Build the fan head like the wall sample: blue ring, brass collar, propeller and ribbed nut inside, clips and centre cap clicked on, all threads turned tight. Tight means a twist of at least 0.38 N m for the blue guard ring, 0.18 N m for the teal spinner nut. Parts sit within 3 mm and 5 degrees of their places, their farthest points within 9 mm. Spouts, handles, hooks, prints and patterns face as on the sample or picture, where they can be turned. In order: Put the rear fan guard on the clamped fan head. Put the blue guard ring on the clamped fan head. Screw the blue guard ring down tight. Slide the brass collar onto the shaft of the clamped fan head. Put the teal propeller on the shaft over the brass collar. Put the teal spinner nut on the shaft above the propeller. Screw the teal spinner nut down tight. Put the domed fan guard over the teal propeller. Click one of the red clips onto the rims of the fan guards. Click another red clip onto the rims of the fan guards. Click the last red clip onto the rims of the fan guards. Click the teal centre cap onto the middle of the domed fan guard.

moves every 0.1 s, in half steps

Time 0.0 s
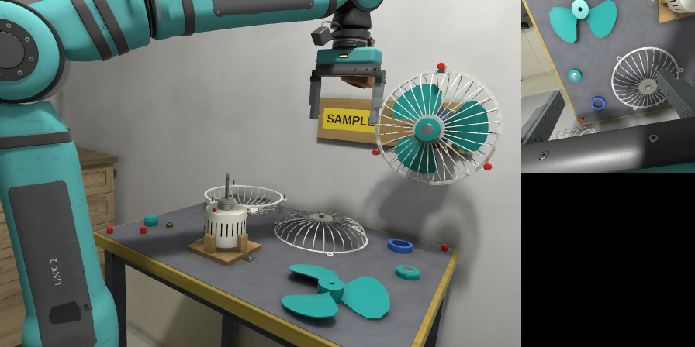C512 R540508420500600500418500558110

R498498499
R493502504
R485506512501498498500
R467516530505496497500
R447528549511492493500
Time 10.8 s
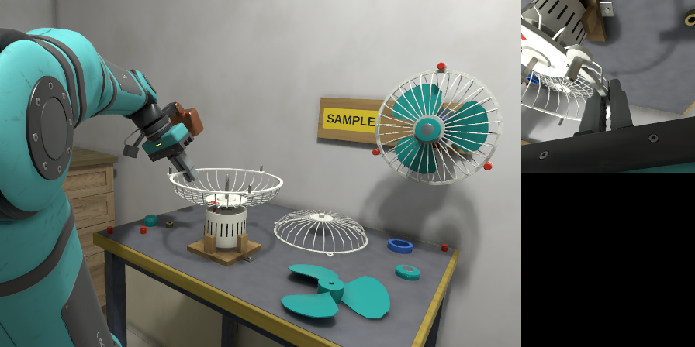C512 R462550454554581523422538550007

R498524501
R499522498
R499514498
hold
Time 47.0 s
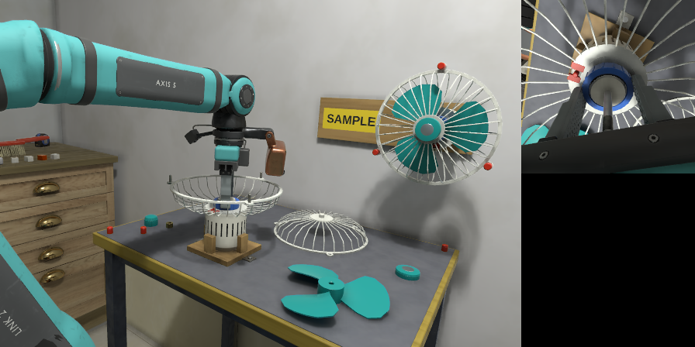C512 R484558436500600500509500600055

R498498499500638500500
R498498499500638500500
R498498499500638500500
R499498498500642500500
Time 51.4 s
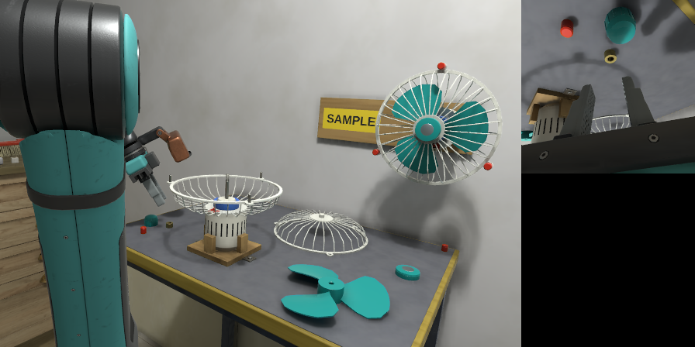C512 R440569465550586512477500597034

R501550510502476493500
R503528505
hold
hold
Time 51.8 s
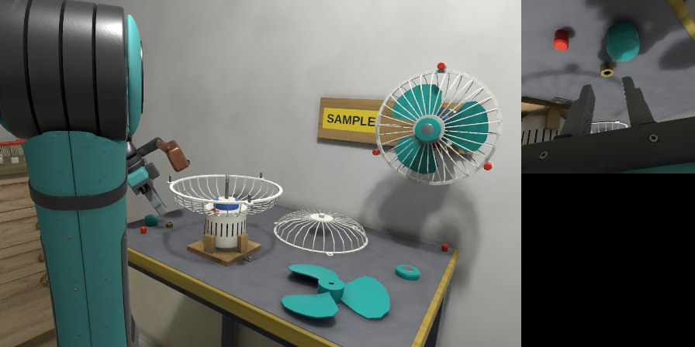C512 R441575466551585516469500595034

hold
hold
R504506499
R509516502
R518530504500498500500
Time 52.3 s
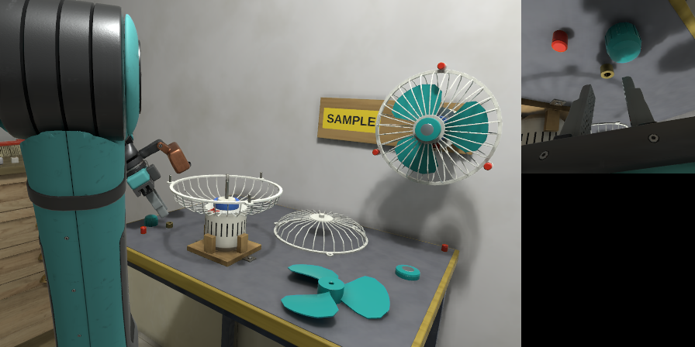C512 R441576466551585516469500595034

R522538506
R524538506
R520530505
R511518503
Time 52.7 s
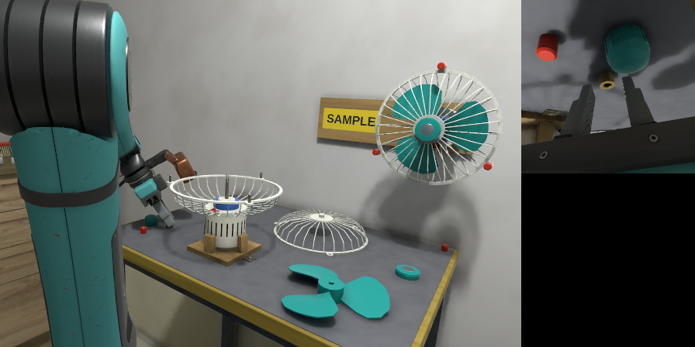C512 R446582468550585516469500595034

hold
hold
R499500498502500499466
hold
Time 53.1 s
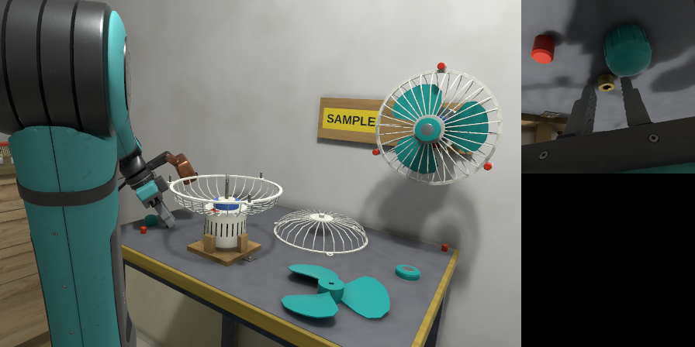C512 R446583468550585517468500595030

hold
hold
R499496498
R499486498
R499472498500498500500
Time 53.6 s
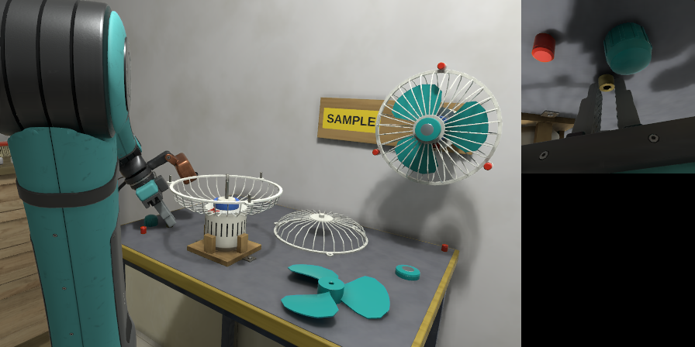C512 R446582468551585517468500595017

R501446498500494500500
R505420495500488500500
R511396489500482500500
R519380485500478500500
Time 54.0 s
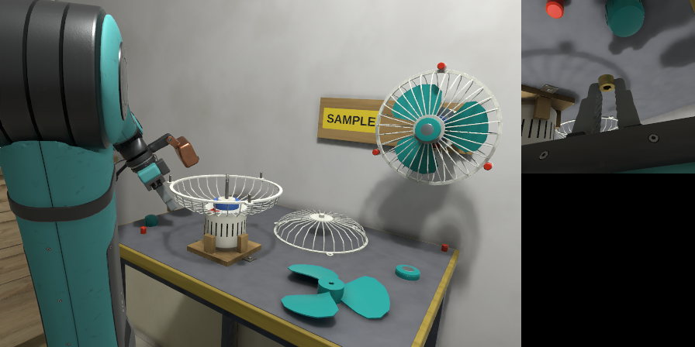C512 R447569467549585520462500592017

R525372479500474500500
R531372475500472500500
R539378467502470499500
R549386460501470498500
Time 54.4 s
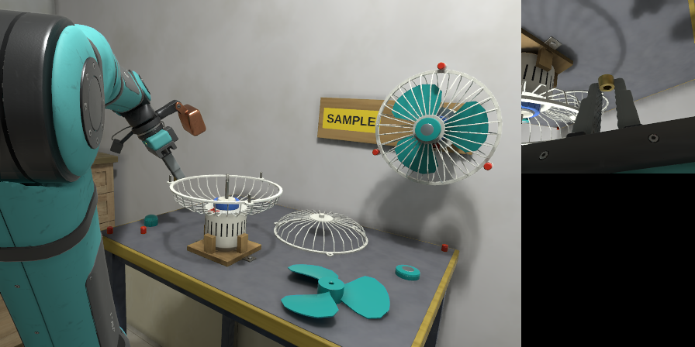C512 R453549463544585528447500585017

R563402448501470498500
R571418442499472498500
R573438439500474500500
R568452445502478499500
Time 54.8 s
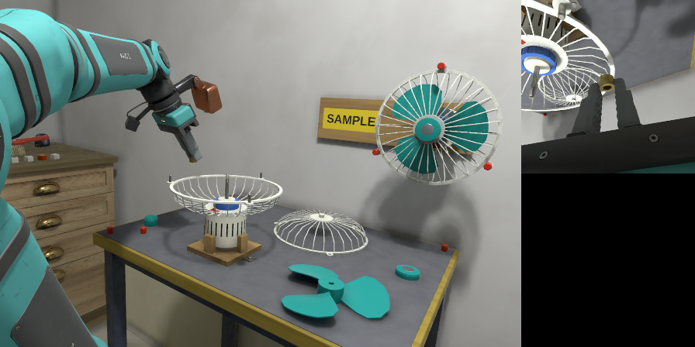C512 R465535454539585535434499575017

R563462448501480498500
R558472453501482498500
R555480456499484498500
R551486459499484498500
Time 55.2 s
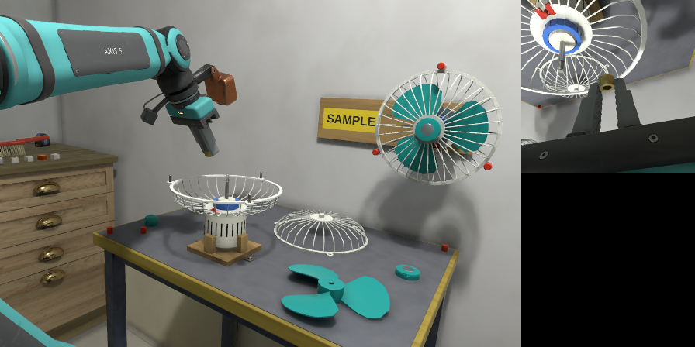C512 R475531446535585540426499567017

R549490460499486498500
R547504460499484498500
R546522463500484500500
R539534469500486500500
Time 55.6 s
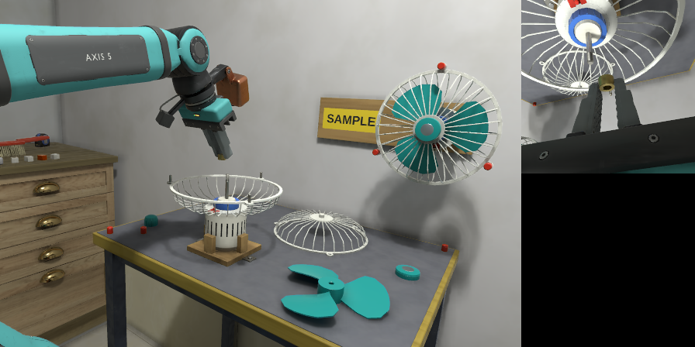C512 R483532439531585543420499560017

R526536481
R512532491
hold
hold
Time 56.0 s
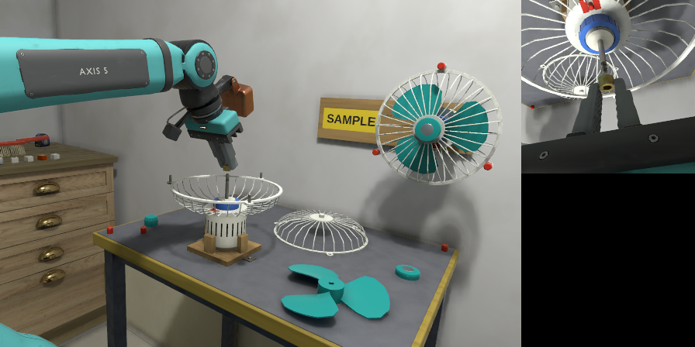C512 R485537437531585544419500558017

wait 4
R501500502
hold
hold
R502500501496498501500
R503502503495498503500
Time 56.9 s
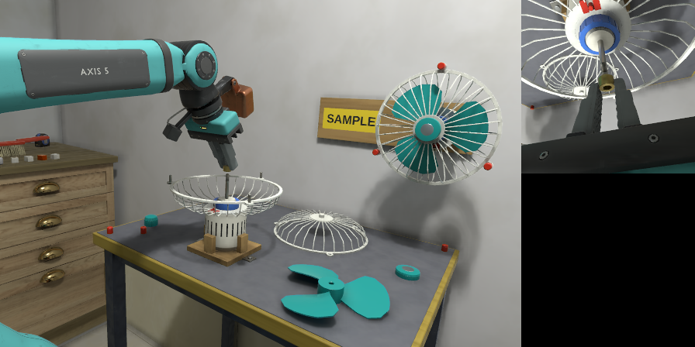C512 R485537438530585543419500558017

R503508503
R501512502
R500516500
R500514500
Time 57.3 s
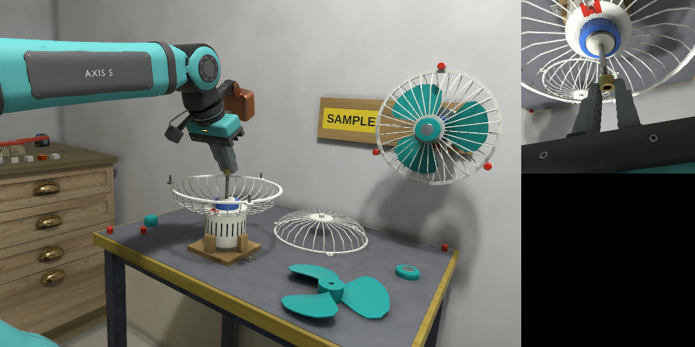C512 R485539438529586542418500557017

R500510500
hold
hold
hold
R502512501
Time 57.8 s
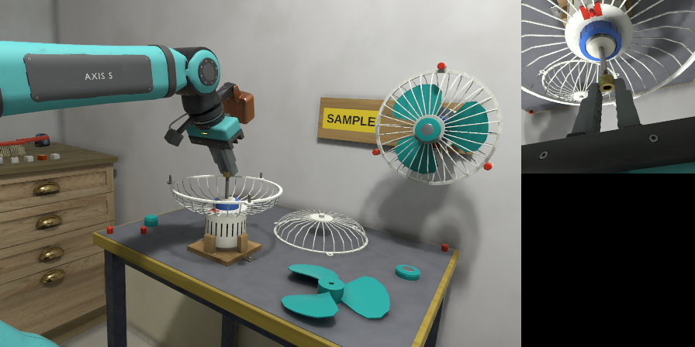C512 R485540438529586542418500557017

R501526502
R500546500
R500558500
R500558500
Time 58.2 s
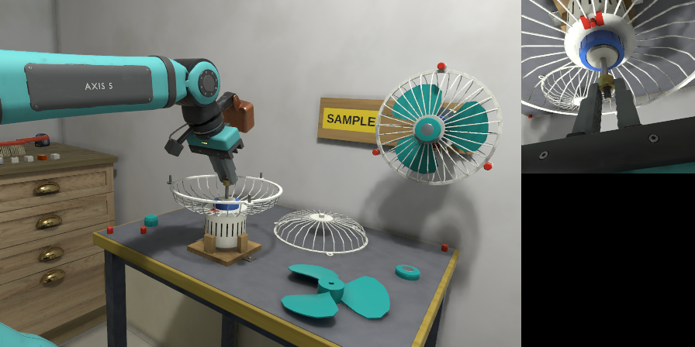C512 R485546438529586542418500557017

R500548500
R500528500
hold
hold
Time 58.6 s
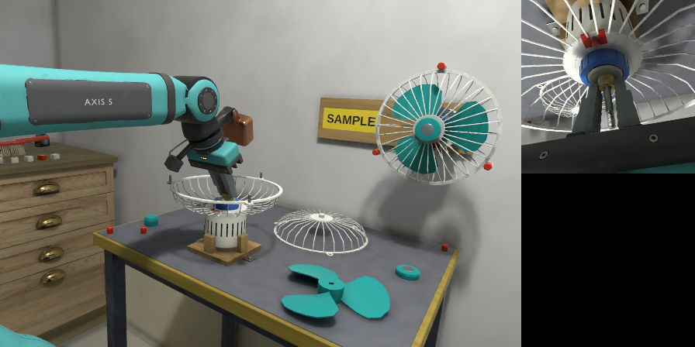C512 R485553438529586542418500557017

hold
R501500502500500500514
hold
hold
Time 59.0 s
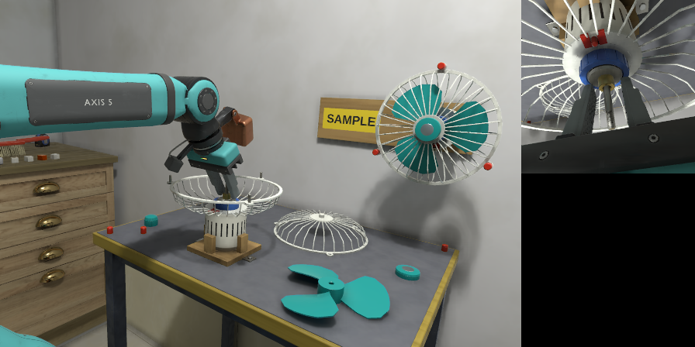C512 R485553438529586542418500557031

hold
R499494496
R494484491
R489466480498502501500
R481450466495504503500
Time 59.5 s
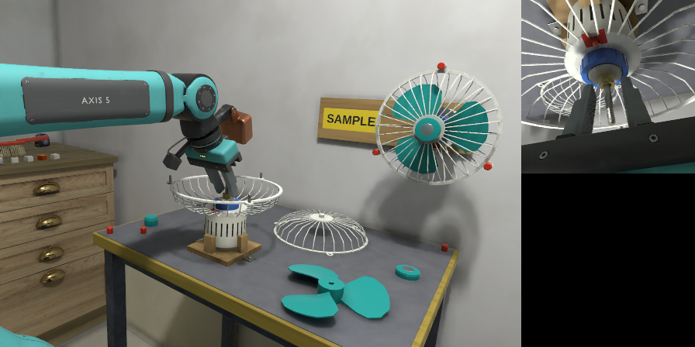C512 R485551437529586542418500557031

R487440445491510506500
R507436426488520509500
R532442417489528507500
R554458423493532504500
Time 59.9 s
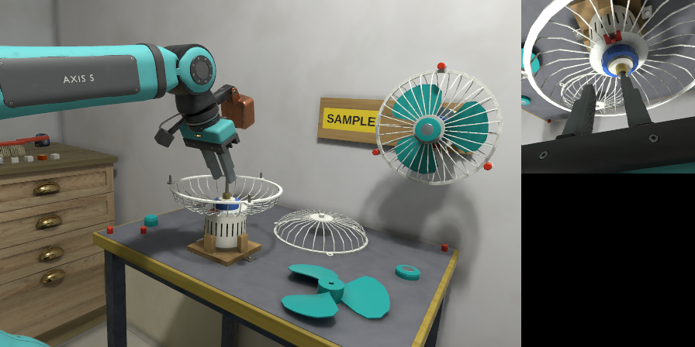C512 R485541426529589535424500565031

R569474432496534501527
R580486437499536498500
R589498437503538495500
R594510433504540493500
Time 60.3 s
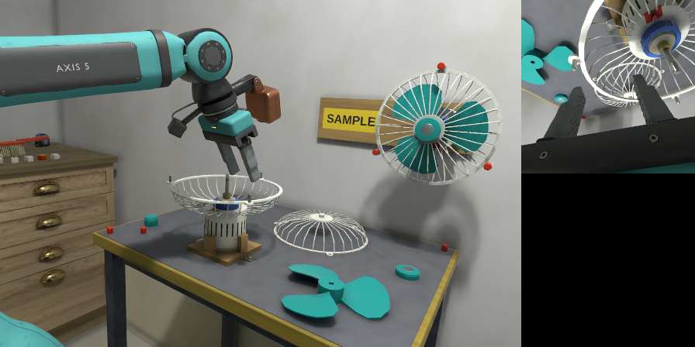C512 R496537415535589528438499578058

R599526430504542493500
R601542428504544491500
R601564428504546491500
R595582429503546489500
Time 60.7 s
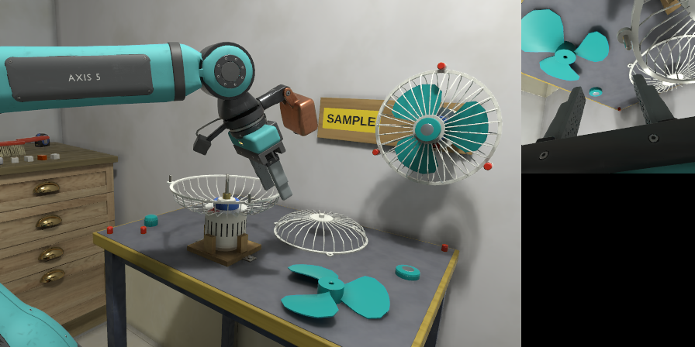C512 R513543404545587522459499591058

R588598435503544487500
R580604443501542487500
R569606455501536487500
R560598467499528488500
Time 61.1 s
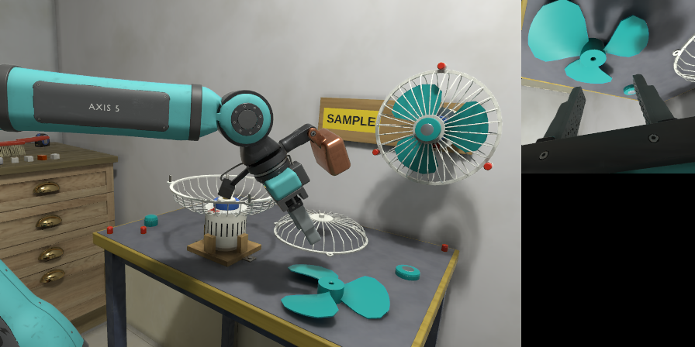C512 R526559394554583511482499598058

R544578478499520490500
R530552488
R517528493499506496500
hold
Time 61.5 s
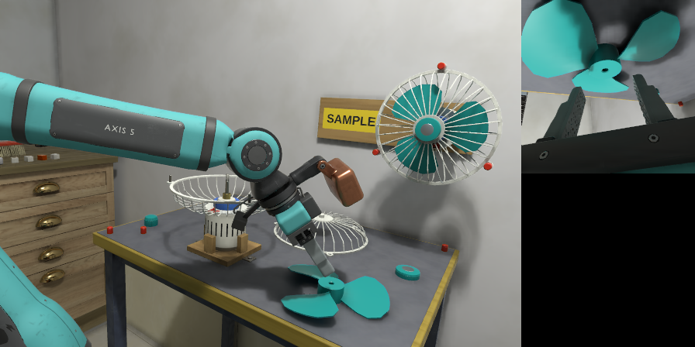C512 R532570392558581506490500600058

hold
hold
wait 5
R506506498
R512516499
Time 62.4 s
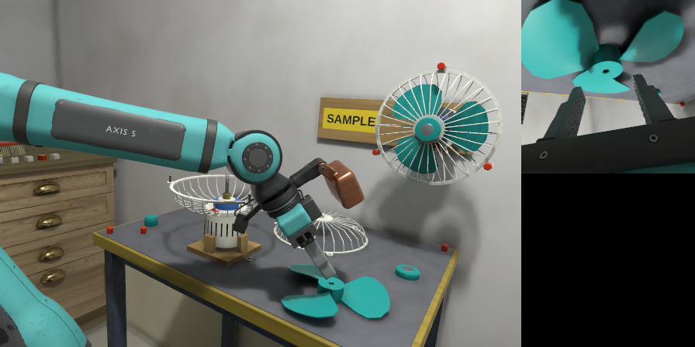C512 R533571392559581505491500600058

R522530498
R529540500
R529540500
R525532500
